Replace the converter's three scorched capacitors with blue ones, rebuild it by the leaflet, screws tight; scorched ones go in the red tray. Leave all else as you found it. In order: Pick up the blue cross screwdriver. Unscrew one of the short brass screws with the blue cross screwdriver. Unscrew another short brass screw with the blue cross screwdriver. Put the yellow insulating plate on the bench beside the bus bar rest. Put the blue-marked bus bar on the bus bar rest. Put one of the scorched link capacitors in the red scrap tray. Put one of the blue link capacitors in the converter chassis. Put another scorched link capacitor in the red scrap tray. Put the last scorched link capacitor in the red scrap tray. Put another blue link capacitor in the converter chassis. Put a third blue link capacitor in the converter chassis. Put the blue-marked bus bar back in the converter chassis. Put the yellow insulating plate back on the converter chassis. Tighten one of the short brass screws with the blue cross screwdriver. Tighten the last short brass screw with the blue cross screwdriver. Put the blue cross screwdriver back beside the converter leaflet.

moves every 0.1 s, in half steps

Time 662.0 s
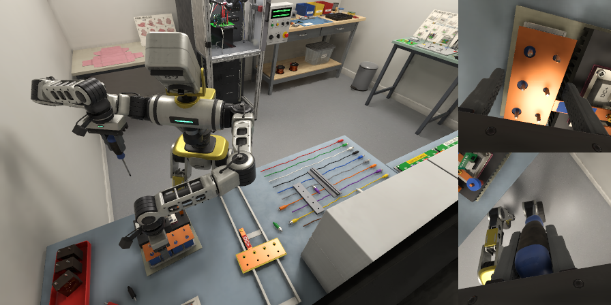C543 R404629388500600500401500511029e343593421 L445684328499600499452500588078e509623360

L500500500500500500500
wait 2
L500488500
L500474500
L500456500
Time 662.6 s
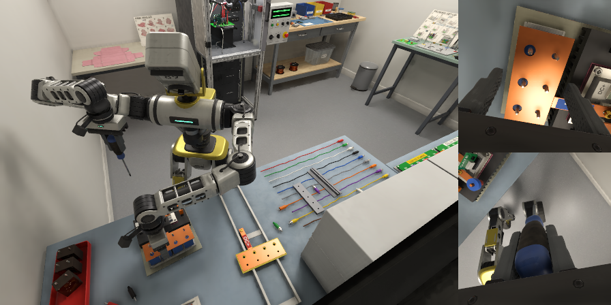C543 R404629388500600500401500511029e343593421 L444681328499600499452500588078e510622360

L504440500e501462503
L514430499500502500500
L529430499500502500503
L552446499500502500500
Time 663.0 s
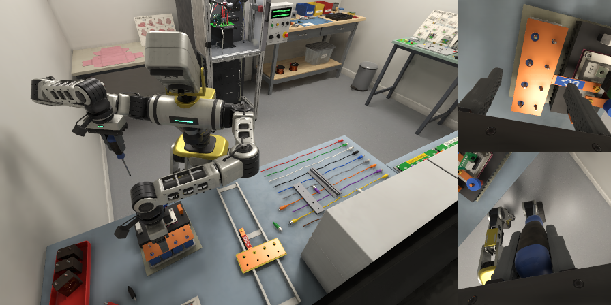C543 R404629388500600500401500511029e343593421 L447669328499600499453500588078e512614361

L574466498501504498500
L593484497
L603494496500504500500
L607500497500504500500
